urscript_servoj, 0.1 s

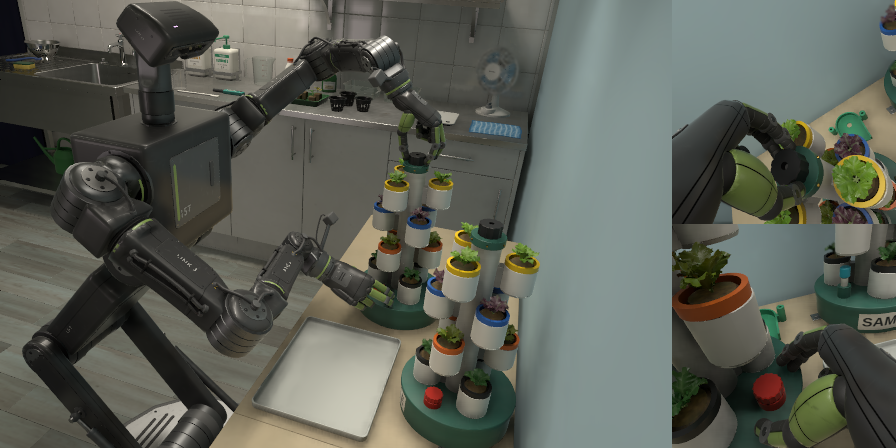R joints 56 1 -95 98 -5 -85 145, 450 169 74, 40 62 -68, 88 -48 8, 59, tips 18 10 124, 24 84 126, 8 85 125, -10 40 66, -21 39 60. L joints 140 52 -116 105 93 -75 53, 490 246 391, 0 0 -100, -100 -5 0, 30, tips 15 -25 124, 24 -70 126, 6 -69 125, -10 -40 62, -21 -39 56. Torso joints 382. Base. Camera 658 -814 734, -28 86 -44, 94 33 6
servoj([0.9776, 0.0176, -1.6581, 1.7026, -0.0840, -1.4809, 2.5278]) # right
rq_move(98) # right
set_thumb([0.018, 0.010, 0.124]) # right
set_index([0.024, 0.084, 0.126]) # right
set_middle([0.008, 0.085, 0.125]) # right
set_ring([-0.010, 0.040, 0.066]) # right
set_little([-0.021, 0.039, 0.060]) # right
servoj([2.4483, 0.9010, -2.0214, 1.8265, 1.6292, -1.3049, 0.9195]) # left
rq_move(175) # left
set_thumb([0.015, -0.025, 0.124]) # left
set_index([0.024, -0.070, 0.126]) # left
set_middle([0.006, -0.069, 0.125]) # left
set_ring([-0.010, -0.040, 0.062]) # left
set_little([-0.021, -0.039, 0.056]) # left
set_torso([0.382])
set_base([0.000, 0.000, 0.0000])

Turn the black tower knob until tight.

servoj([0.9685, 0.0138, -1.6653, 1.6838, -0.0830, -1.4787, 2.5318]) # right
rq_move(94) # right
set_thumb([0.012, 0.009, 0.124]) # right
set_middle([0.004, 0.084, 0.126]) # right
servoj([2.3442, 0.9852, -1.9142, 1.7401, 1.8200, -1.2050, 0.3422]) # left
rq_move(214) # left
set_thumb([0.017, -0.047, 0.118]) # left
set_index([0.022, -0.058, 0.123]) # left
set_middle([0.006, -0.060, 0.122]) # left
set_ring([-0.010, -0.040, 0.061]) # left
set_little([-0.021, -0.039, 0.054]) # left
